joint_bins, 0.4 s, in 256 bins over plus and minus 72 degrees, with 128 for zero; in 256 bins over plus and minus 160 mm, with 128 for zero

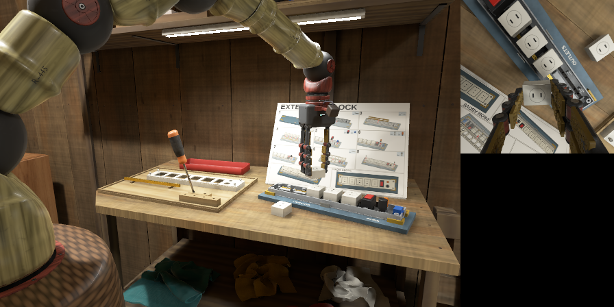R joints 11 40 18 58 0 64 -68, 769 -149 897, 0 0 -100, -84 55 0, 45. Torso joints 140. Base. Camera -48 -530 1130, 74 64 -21, 65 -76 -2

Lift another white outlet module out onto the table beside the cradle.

129 143 123 114 128 132 192 69 128 128 128 128
